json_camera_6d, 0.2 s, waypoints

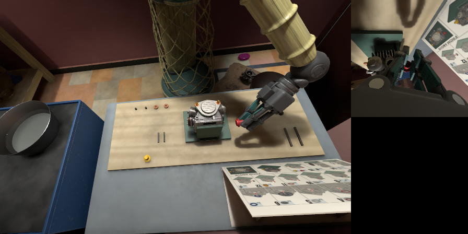R 250 19 574, -54 69 48, 4 59 -81, 14. Camera 670, -10 -47 -87
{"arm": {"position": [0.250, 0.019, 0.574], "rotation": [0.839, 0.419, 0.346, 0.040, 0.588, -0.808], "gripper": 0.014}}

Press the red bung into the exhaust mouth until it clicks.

{"arm": {"position": [0.240, 0.005, 0.610], "rotation": [0.792, 0.424, 0.440, 0.024, 0.698, -0.716], "gripper": 0.004}}
